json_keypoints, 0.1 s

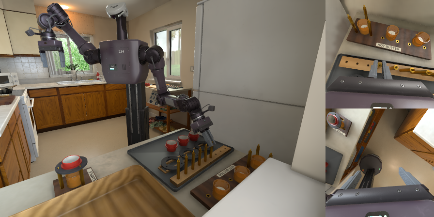R 374 -238 460, 0 0 -100, 0 -100 0, 110. L 340 590 96, 29 52 -81, 87 -49 0, 12. Base. Camera 1059 557 452, -93 -27 -26, -27 96 -1
{"right": {"points": [374.5, -238.1, 579.6, 374.3, -173.2, 459.6, 374.2, -303.2, 459.7]}, "left": {"points": [305.4, 528.1, 193.0, 353.8, 582.4, 96.2, 325.7, 598.0, 96.3]}, "base": [0.0, 0.0, 0.000]}

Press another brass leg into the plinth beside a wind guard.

{"right": {"points": [374.5, -238.1, 579.5, 374.4, -173.2, 459.5, 374.3, -303.2, 459.6]}, "left": {"points": [305.3, 528.0, 193.1, 348.4, 585.2, 96.2, 330.9, 594.9, 96.3]}, "base": [-0.1, 0.0, 0.000]}
